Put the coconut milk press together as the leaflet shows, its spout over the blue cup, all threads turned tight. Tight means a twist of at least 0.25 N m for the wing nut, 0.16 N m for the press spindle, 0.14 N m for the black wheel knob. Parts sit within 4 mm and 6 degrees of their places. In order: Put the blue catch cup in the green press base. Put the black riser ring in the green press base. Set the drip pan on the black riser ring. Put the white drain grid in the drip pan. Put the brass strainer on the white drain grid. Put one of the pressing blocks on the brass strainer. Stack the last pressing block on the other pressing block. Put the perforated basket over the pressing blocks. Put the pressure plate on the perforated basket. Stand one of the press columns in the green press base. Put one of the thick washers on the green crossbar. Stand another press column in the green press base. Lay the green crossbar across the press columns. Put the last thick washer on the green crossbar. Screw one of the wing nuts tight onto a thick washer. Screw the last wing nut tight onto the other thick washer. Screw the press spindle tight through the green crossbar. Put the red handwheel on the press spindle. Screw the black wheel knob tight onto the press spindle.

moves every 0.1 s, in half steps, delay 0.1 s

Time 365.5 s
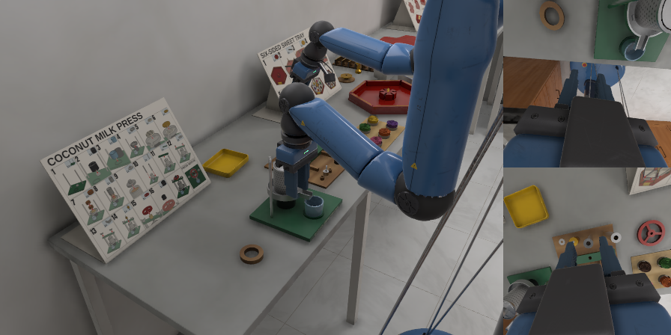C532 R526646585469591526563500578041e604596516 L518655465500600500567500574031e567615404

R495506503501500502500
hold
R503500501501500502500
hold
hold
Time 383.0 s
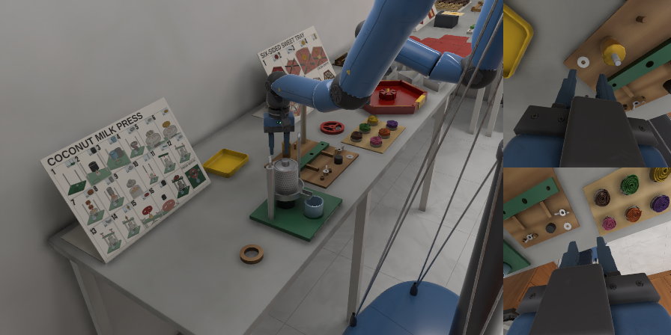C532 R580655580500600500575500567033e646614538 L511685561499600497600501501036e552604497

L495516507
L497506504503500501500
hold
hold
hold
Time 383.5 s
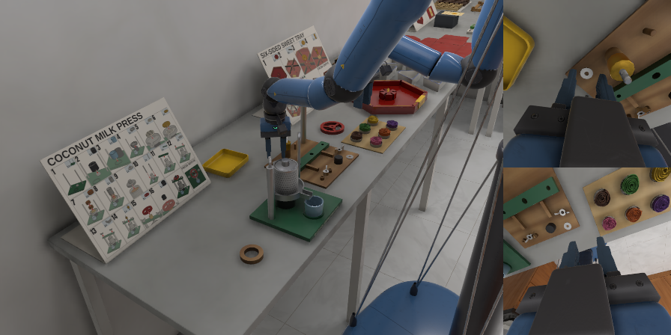C532 R580655580500600500575500567033e646614538 L509689563500600500600500501036e549602500

L500500500
hold
L500504500
L499510498
L499518498
L501524497
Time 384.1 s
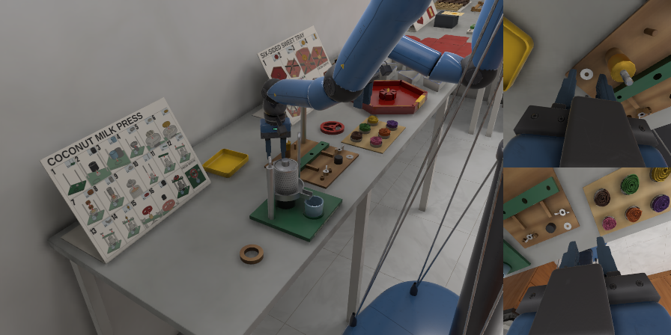C532 R580655580500600500575500567033e646614538 L509691563500600500600500501036e549602501

L501522497
L500514500
L500508500
hold
hold
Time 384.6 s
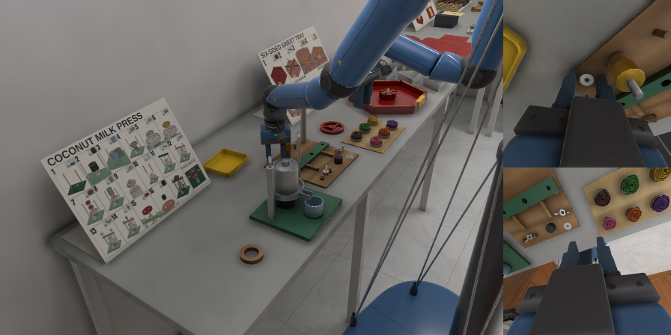C532 R580655580500600500575500567033e646614538 L509695563500600500600500501036e548600503

L500500500500500500475
hold
hold
hold
hold
hold
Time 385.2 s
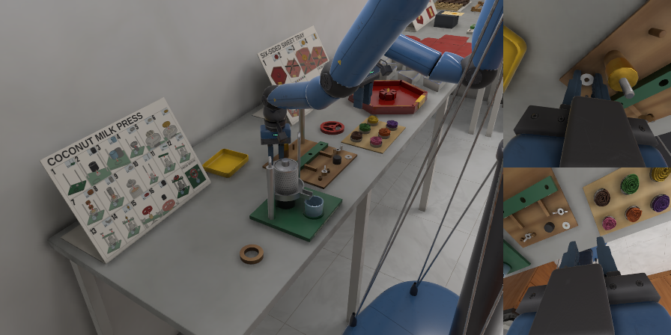C532 R581655580500600500575500567033e646614538 L509695563500600500600500501021e548600503

hold
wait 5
L498502501
hold
hold
L500494500
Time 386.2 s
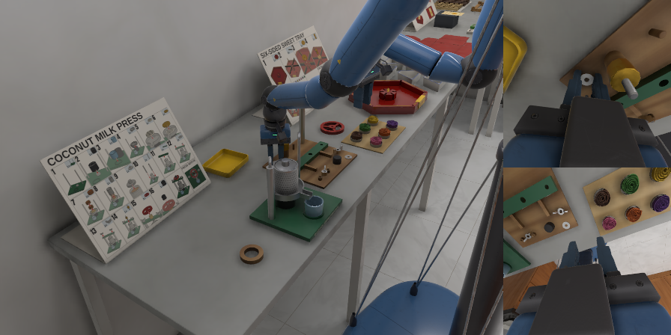C532 R581655580500600500575500567033e646614538 L509695563500600500600500501021e547599503

L501482497
L506464490497500499500
L517448481496498500500
L537438466495498503500
L556436451492496502500
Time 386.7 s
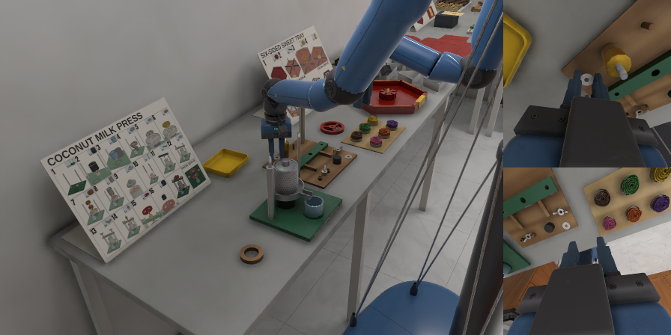C532 R580655580500600500575500567033e646614538 L511688561500600498600500502021e551604498

L570446442494496501500
L576460437496498500500
L578472431
L575478426502500499500
L574482424504502498500
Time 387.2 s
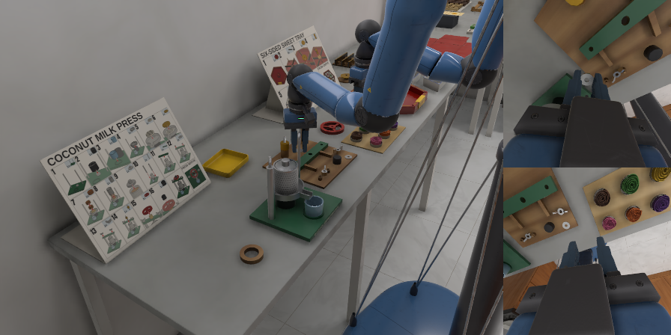C532 R581655580500600500575500567033e646614538 L529675545498600494600502504021e566613477

L573484425504502498500
L567484432504502498500
L560486440504502498500
L547490451503502496500
L537494462
